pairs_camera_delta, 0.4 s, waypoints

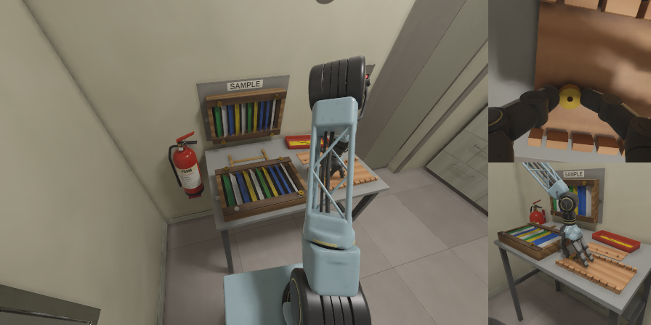R 453 84 1015, 0 71 70, 94 -25 25, 20, tips 0 -22 175, 30 103 173, 0 21 177, -30 106 171. Base. Camera 796, 0 -71 -70

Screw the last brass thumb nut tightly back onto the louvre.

position x=+0 y=-24 z=-24 grip=-15 thumb thumb_x=+0 thumb_y=+14 thumb_z=-5 index index_x=+0 index_y=+5 index_z=-3 middle middle_x=+0 middle_y=-20 middle_z=-8 ring ring_x=+0 ring_y=-4 ring_z=+2 | base forward=+0 left=+0 turn_left=+0.0
